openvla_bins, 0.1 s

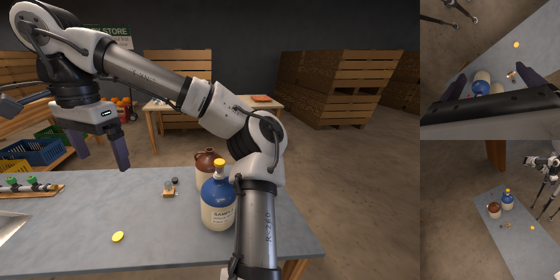R -229 39 338, 0 88 47, -93 -17 32, 110. Base. Camera 722, 0 -88 -47

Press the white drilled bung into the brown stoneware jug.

128 128 128 128 128 128 255 128 128 128
